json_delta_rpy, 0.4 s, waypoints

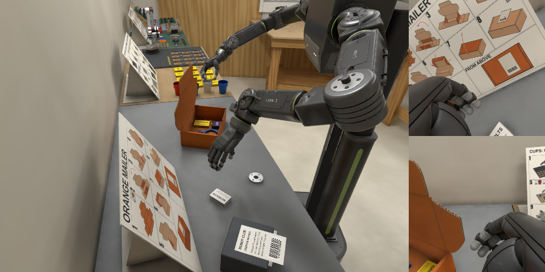R 496 -226 974, -3 71 -71, 100 4 0, 33, tips 12 17 105, 18 62 105, 3 62 105, -11 63 102, -24 65 92. L 426 335 929, 0 -1 -100, -78 -62 0, 55, tips 12 -5 104, 18 -73 105, 3 -74 105, -11 -74 103, -23 -76 91. Base. Camera 428 978 1463, 7 -82 -57, -100 -8 -1

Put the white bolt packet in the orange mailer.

{"right": {"thumb": {"thumb_x": 0.1, "thumb_y": -0.2, "thumb_z": 0.0}, "index": {"index_x": -0.1, "index_y": -0.4, "index_z": 0.0}, "ring": {"ring_x": 0.0, "ring_y": 0.1, "ring_z": 0.0}, "little": {"little_x": 0.0, "little_y": 0.2, "little_z": 0.0}}, "left": {"position": {"x": -16.1, "y": 35.8, "z": -0.3}, "rotation": {"roll": 0.2, "pitch": 0.2, "yaw": 15.1}, "grip": 0.68, "thumb": {"thumb_x": 0.0, "thumb_y": 0.2, "thumb_z": 0.0}, "index": {"index_x": 0.0, "index_y": -0.2, "index_z": 0.0}, "middle": {"middle_x": 0.0, "middle_y": 0.4, "middle_z": 0.0}, "ring": {"ring_x": 0.0, "ring_y": -0.2, "ring_z": 0.0}, "little": {"little_x": 0.1, "little_y": 0.0, "little_z": 0.1}}}
